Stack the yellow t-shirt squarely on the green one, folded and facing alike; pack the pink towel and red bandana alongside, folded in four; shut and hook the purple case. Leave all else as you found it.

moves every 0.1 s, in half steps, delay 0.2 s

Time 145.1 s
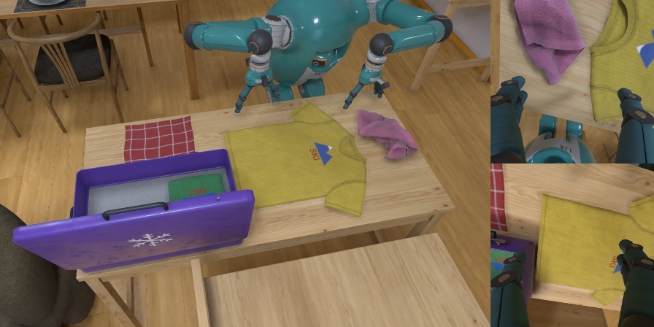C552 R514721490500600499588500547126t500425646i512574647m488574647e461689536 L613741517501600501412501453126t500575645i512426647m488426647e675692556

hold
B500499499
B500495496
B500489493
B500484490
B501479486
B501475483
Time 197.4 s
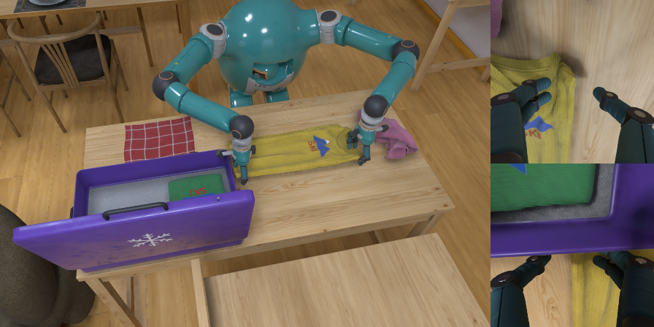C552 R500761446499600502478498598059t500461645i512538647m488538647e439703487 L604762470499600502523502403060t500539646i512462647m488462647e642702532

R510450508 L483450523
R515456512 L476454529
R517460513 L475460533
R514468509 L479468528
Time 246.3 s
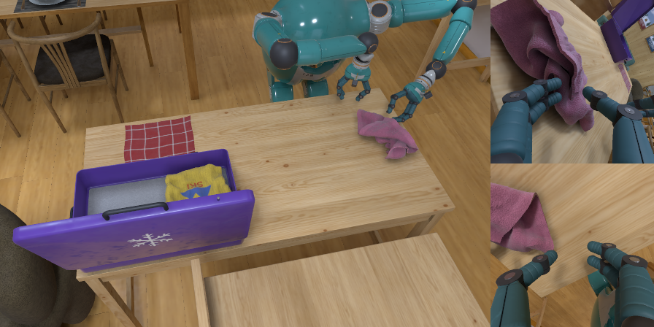C552 R604746528500600500404500529042t500470645i512529647m488529647e533683505 L645757514432547444432431524029t500523645i512477646m488477646e716695606

L484502492
L483502494
L483502494
L483502494
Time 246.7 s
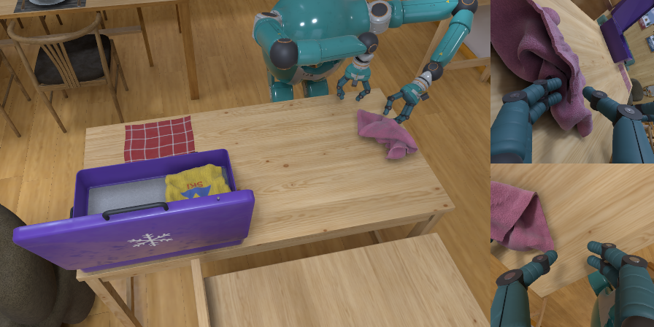C552 R604746528500600500404500529042t500470645i512529647m488529647e533683505 L641758512432547444432430524029t500523645i512477646m488477646e716696602

L483500494
L487500495
L491500496
hold
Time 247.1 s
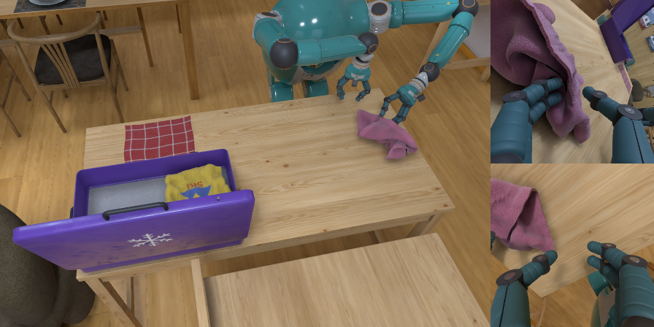C552 R604746527500600500404500529042t500470645i512529647m488529647e533683505 L638758511432547444432430524029t500523645i512477646m488477646e716697599

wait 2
Lt500495500i500505500m500504500
hold
Lt500495500
Lt500495500i500505500m500504500
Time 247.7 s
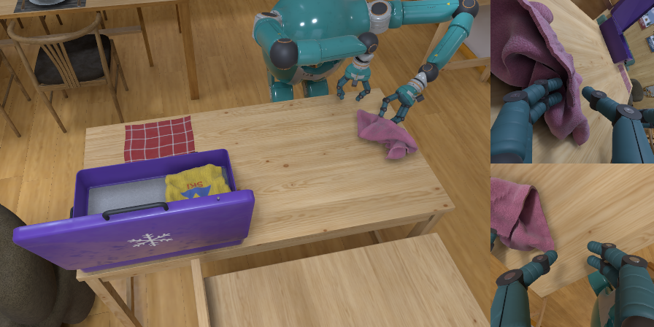C552 R604746528500600500404500529042t500470645i512529647m488529647e533683505 L637758511432547444432431524025t500521645i512479646m488479646e716697598

Lt500495500i500505500m500504500
Lt500495500i500505500m500504500
Lt500495500i500505500m500504500
Lt500495500i500505500m500504500
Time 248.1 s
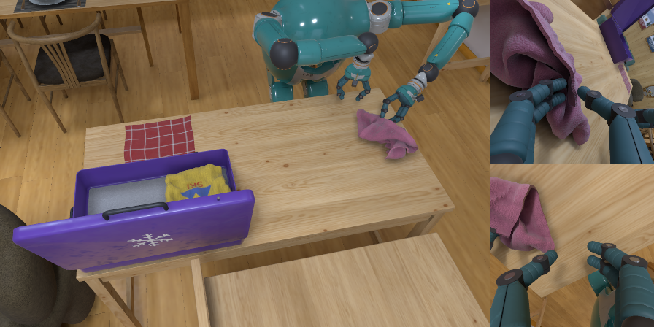C552 R604746528500600500404500529042t500470645i512529647m488529647e533683505 L637758511432547444432431524014t500515645i512485647m488483646e716697598

Lt500495500i500505500m500504500
Lt500495500i500505500m500504500
Lt500495500i500505500m500504500
Lt500495500i500505500m500504500
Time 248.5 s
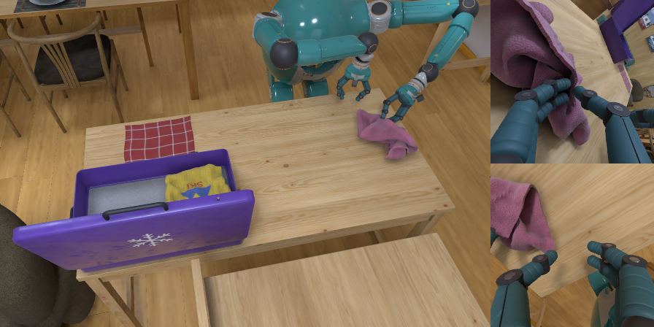C552 R604746528500600500404500529042t500470645i512529647m488529647e533683505 L637758511432547444432431524003t500509645i512490647m488488646e716697598

Lt500495500i500506500m500504501
Lt500494499i500507499m500505500
Lt500498499i500508499m500506500
Li500504498m500507499
Lm500507499
Lt500490496i500509496m500506497
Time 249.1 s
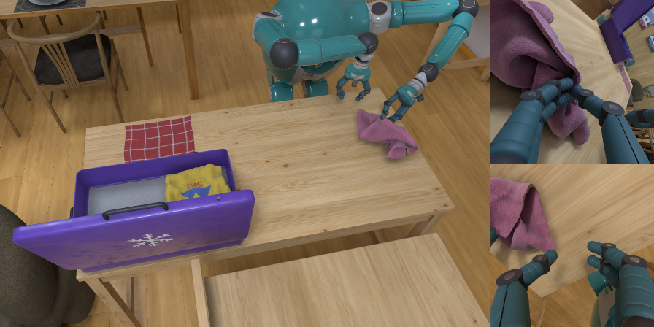C552 R604746528500600500404500529042t500470645i512529647m488529647e533683505 L637758511432547444432431524000t500508647i512494649m488493648e716697598

Lt500478488i500518491m500514492
Lt500468480i500526486m500523487
Lt500467477i500528484m500525485
hold
hold
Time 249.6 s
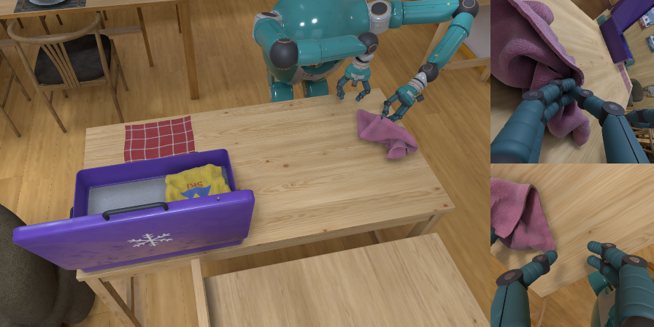C552 R604746528500600500404500529042t500470645i512529647m488529647e533683505 L637758511432547444432431524000t500505646i512496647m488496646e716697598

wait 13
Le501512503
hold
Le502518505
hold
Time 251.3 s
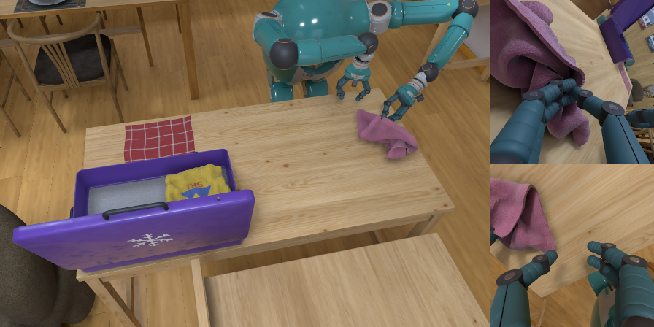C552 R604746528500600500404500529042t500470645i512529647m488529647e533683505 L637758511432547444432431524000t500505645i512497647m488496646e716698598

Le505516508
hold
Le502520505
L500500500497500501500
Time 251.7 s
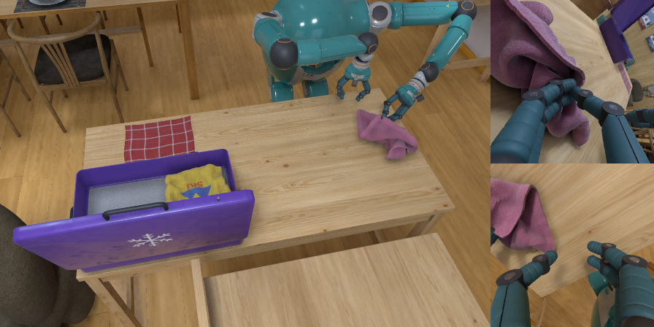C552 R604746527500600500404500529042t500470645i512529647m488529647e533683505 L637758511432547444432431524000t500505645i512497647m488496646e716701599

Le502522507
Le505522510
Le505526510
Le503528508
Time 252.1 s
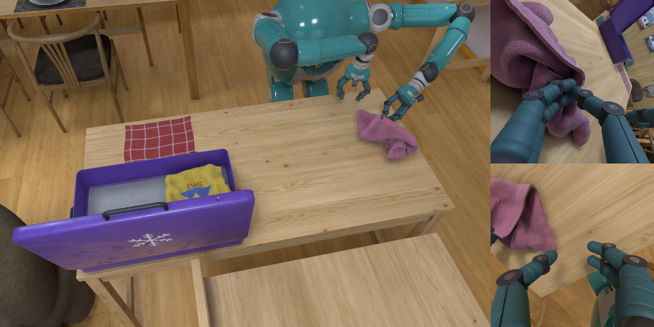C552 R604746528500600500404500529042t500470645i512529647m488529647e533683505 L637758511432546443432431525000t500505645i512497647m488496646e717705601

Le503530508
Re500502500 Le503532510
Le502540511
Le501544513
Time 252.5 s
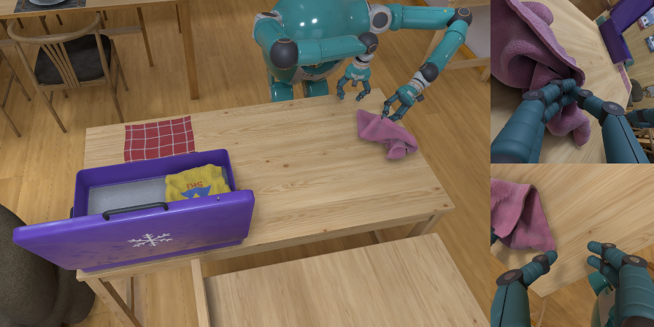C552 R604746528500600500404500529042t500470645i512529647m488529647e533683505 L637758511432546443432431525000t500505645i512497647m488496646e718710603

L502500501502498501500t500474482i500522487m500519489e500536511
L501498503504494500500t500493493i500503495m500502496e500514506
L500494504506492500500t500518499i500481499m500481500
L500492506509490499500t500527501i500477500m500476501
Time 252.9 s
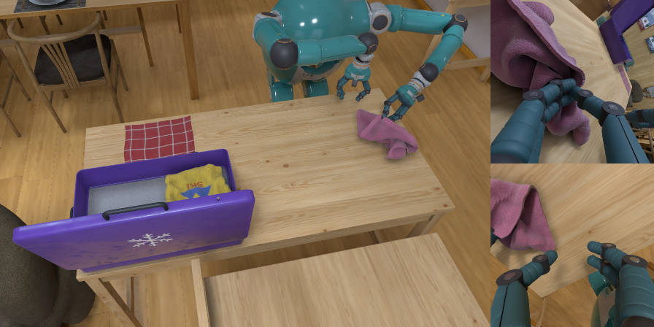C552 R604746528500600500404500529042t500470645i512529647m488529647e533683505 L637758511432547443432430524000t500505645i512497647m488496646e718719605

L500494506513488499500t500529502i500472501m500472502
L500494504513488499500t500516501i500483501m500485501
L500496504511490498500t500505500i500493500m500494500
L501498503512492496500t500499500
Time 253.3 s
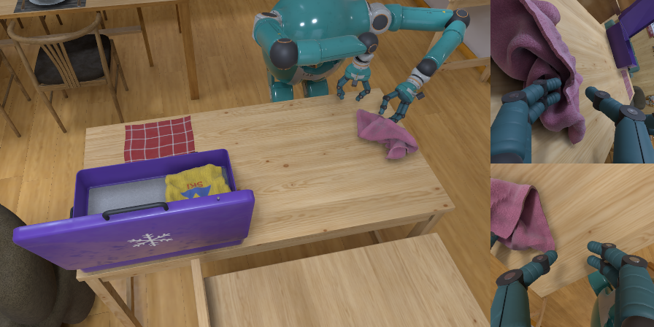C552 R604746528500600500404500529042t500470645i512529647m488529647e533683505 L637757512437552442430430513041t500531646i512473646m488472647e718714605

L499498502511494494500
L500498500511496489500
L500498500509496486500
L501500498509498486500
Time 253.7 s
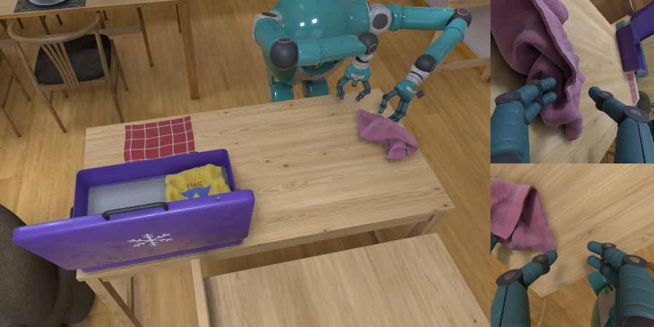C552 R604746528500600500404500529042t500470645i512529647m488529647e533683505 L638756513443559443427432503046t500532646i512469646m488469647e718712604

L499500497510498485500
L499498497510498485500
L500498500509498486500
L500500500509498486500
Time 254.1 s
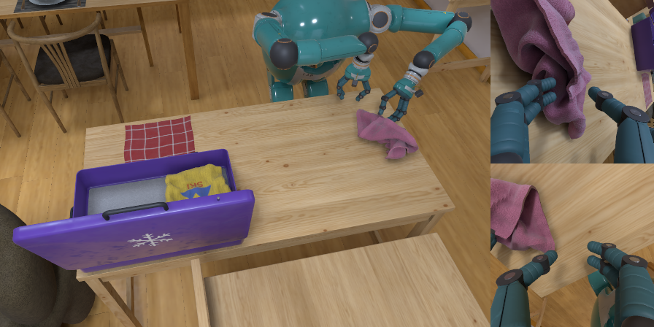C552 R604746528500600500404500529042t500470645i512529647m488529647e533683505 L638756512451569446420441497045t500532646i512469646m488469647e717713599

L499500497510500485500
L500500496512500485500
L501500498509498486500
L501500498506498489500
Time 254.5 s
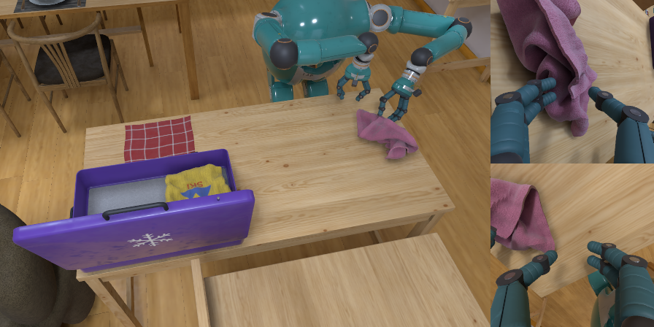C552 R604746528500600500404500529042t500470645i512529647m488529647e533683505 L638756512459577451414450492045t500532646i512469646m488469647e716716593

hold
L500500500503500499500
hold
hold
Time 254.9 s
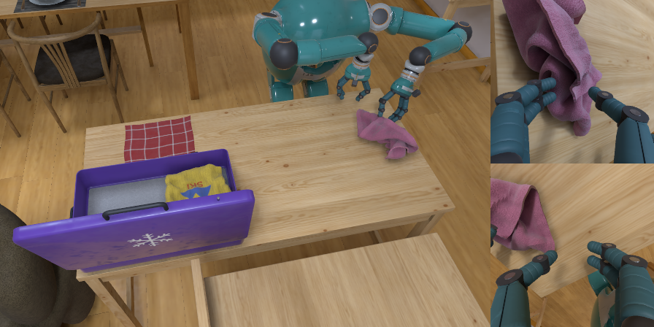C552 R604746528500600500404500529042t500470645i512529647m488529647e533683505 L639757512465582454411455489045t500532646i512469646m488469647e715717587

L496500499t500495500i500504500m500504500
L494502500i500505500m500505500
L491504501t500495500m500505500
L489506502t500495500i500505500m500505500
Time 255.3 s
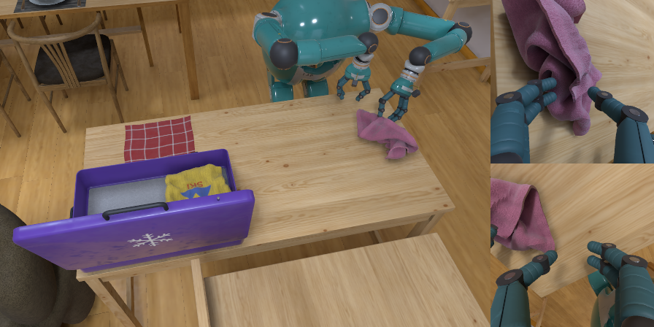C552 R604746528500600500404500529042t500470645i512529647m488529647e533683505 L638757512464582455411455489042t500530646i512471646m488471647e715717587

L487508501t500495500i500505500m500505500
L487510499
L490512498t500492498i500505499m500506499
L493514497t500499500i500502500m500502500
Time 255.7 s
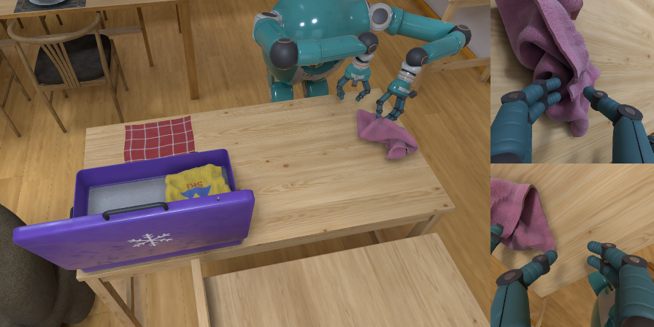C552 R604746528500600500404500529042t500470645i512529647m488529647e533683505 L636758512464582455411455489030t500523646i512477646m488477647e714719585

L493514497t500501500
L493512497
L495510496m500499500
L496508499
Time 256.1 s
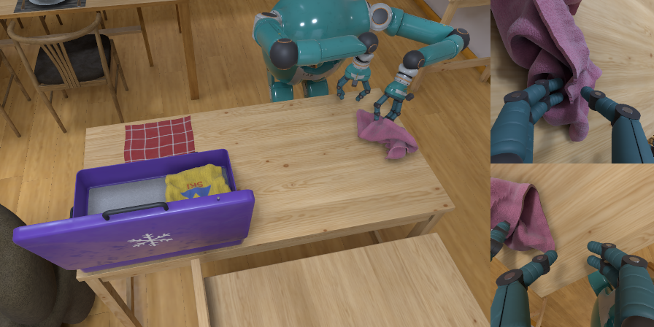C552 R604746528500600500404500529042t500470645i512529647m488529647e533683505 L634761511464582455411455489025t500521645i512479646m488479647e713722583

hold
L500502500
hold
hold
Lt500496500i500503500m500504500
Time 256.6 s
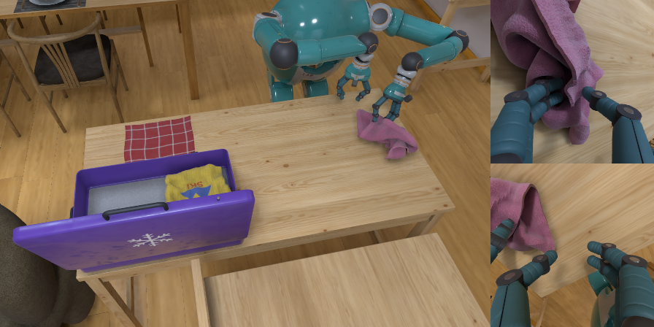C552 R604746528500600500404500529042t500470645i512529647m488529647e533683505 L633762511464582455411455489026t500522645i512479646m488479646e713723582

Li500504500m500505500
Lt500495500i500504500
Lt500495500i500504500m500505500
Lt500496500i500504500m500505500
Lt500495500i500504500m500505500
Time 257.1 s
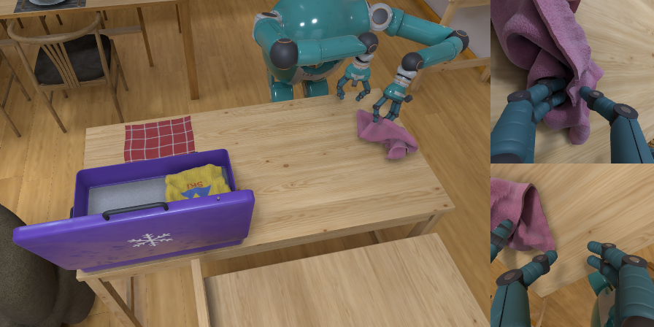C552 R604746528500600500404500529042t500470645i512529647m488529647e533683505 L633762511465582455411455489017t500518645i512483646m488483646e713723582

Lt500496500i500504500m500505500
Lt500496500i500504500m500505500
Lt500495500i500504500m500505500
Li500504500m500505500
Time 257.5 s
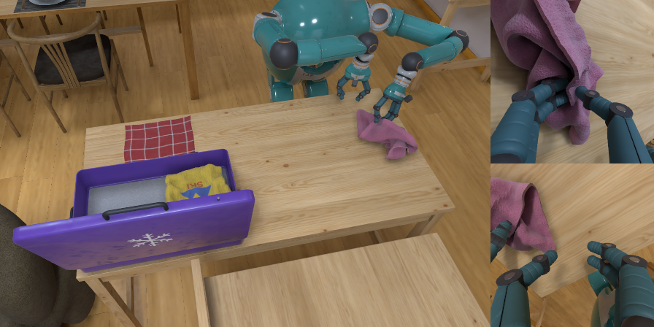C552 R604746528500600500404500529042t500470645i512529647m488529647e533683505 L633762511465582455411455489007t500512645i512488646m488489647e713723582

Lt500495500i500504500m500505500
Lt500495500i500505500m500506500
Lt500494499i500505500m500507499
Lt500498499i500506500m500508499
Li500507499m500504498
Li500508499
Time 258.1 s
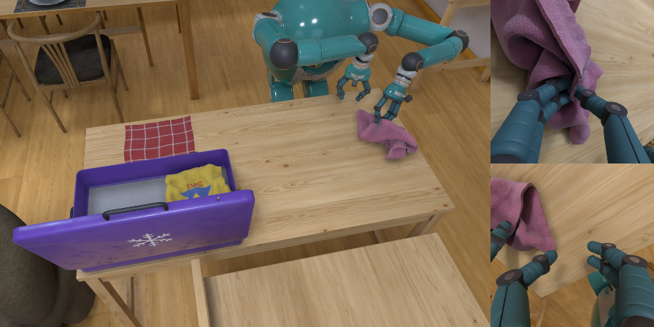C552 R604746528500600500404500529042t500470645i512529647m488529647e533683505 L633762511465582455411455489000t500509647i512491647m488493648e713723582

Lt500484493i500510495m500513494
Lt500473485i500518489m500522489
Lt500464477i500525484m500528484
hold
Lt500467478
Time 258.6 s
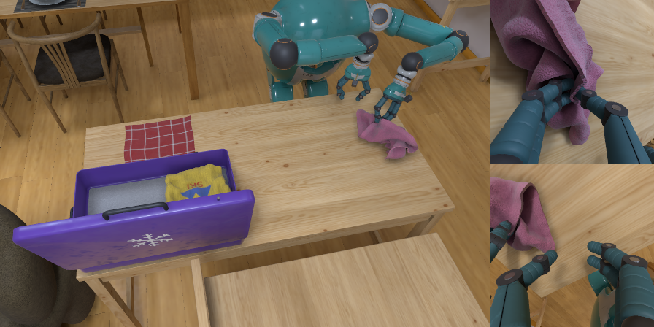C552 R604746528500600500404500529042t500470645i512529647m488529647e533683505 L633762511464582455411455489000t500509646i512495647m488495648e713723582

Lm500527484
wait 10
L500496500504498501500
L501490498507496505500
L502484494510494508500
L505482493513492511500
L505478491514492514500
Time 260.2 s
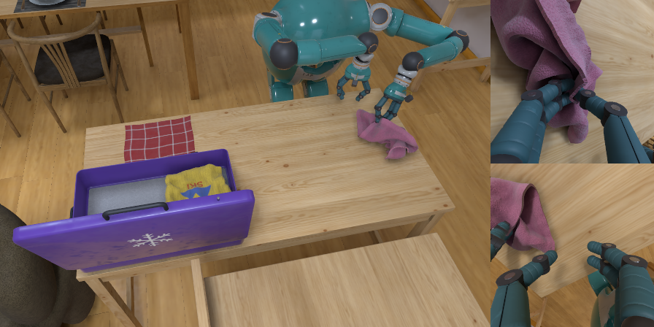C552 R604746528500600500404500529042t500470645i512529647m488529647e533683505 L633761511464582456412454487000t500508646i512495647m488496647e713723582

L505476491514492514500
L505478491515492512500
L505484493517492513500
L505486493515492512500
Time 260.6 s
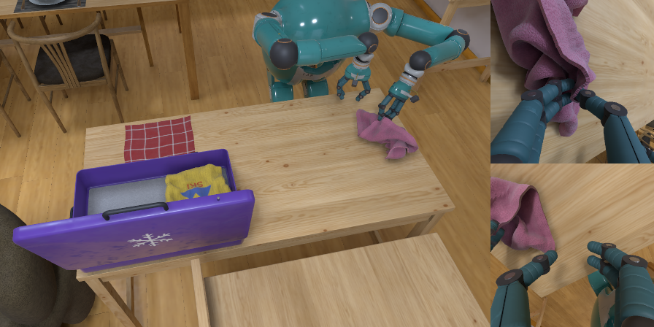C552 R604746528500600500404500529042t500470645i512529647m488529647e533683505 L634757509459583462418448477000t500508646i512495647m488496647e713721581

L507486492515492512500
L507486492514492514500
L507486492514492514500
L507486492515492512500
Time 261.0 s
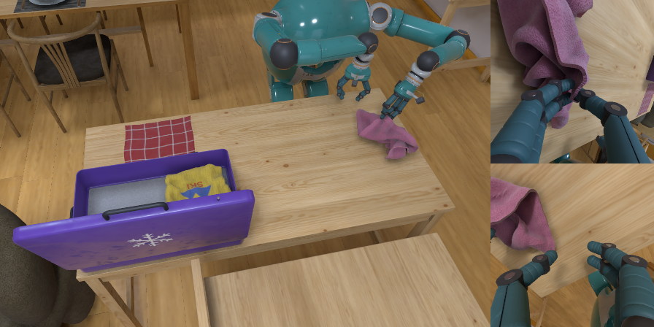C552 R604746528500600500404500529042t500470645i512529647m488529647e533683505 L635753508453583469424444466000t500508646i512495647m488496647e712721579

L508484490515492512500
L510484491515492512500
L510484491515492512500
L507486492511492511500
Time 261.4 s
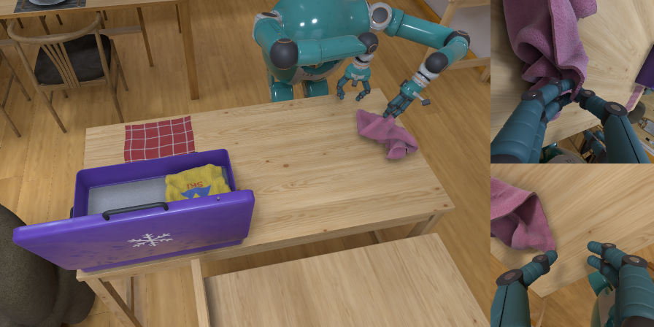C552 R604746528500600500404500529042t500470645i512529647m488529647e533683505 L637750506447581474432442455000t500508646i512496646m488496647e712721578

L506492496508494507500
L503496497
hold
L500500500
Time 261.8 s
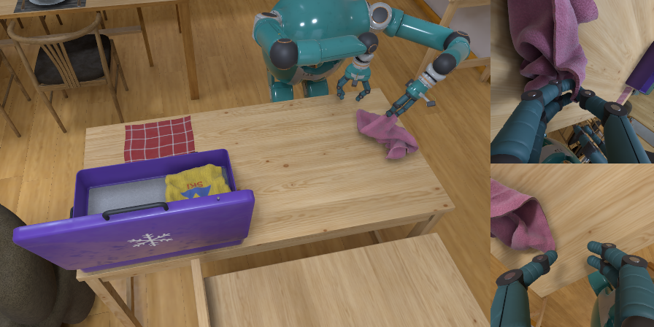C552 R604746528500600500404500529042t500470645i512529647m488529647e533683505 L638747505443579478439441447000t500508646i512496646m488496647e711721578

hold
hold
R508504501500498500500t500501500i500499500m500499500
R518508505500494500500t500507499i500494499m500494499
R528514506500490500500t500502500i500497500m500497500
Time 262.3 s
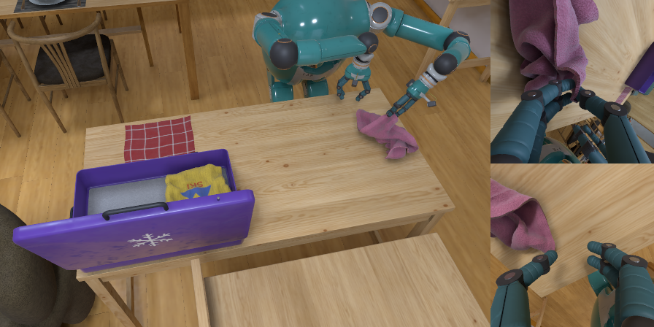C552 R604746528500600500404500529042t500470645i512529647m488529647e533683505 L639747505442579478440441446000t500508646i512496646m488496647e711721577

R534516507500486500500t500507499i500494499m500493499
R536518507501484498500t500499500i500501500m500501500 L500500500501500503500
R535520509501484498500m500501500
R535522509500482500500t500497501 L500500500500500500500
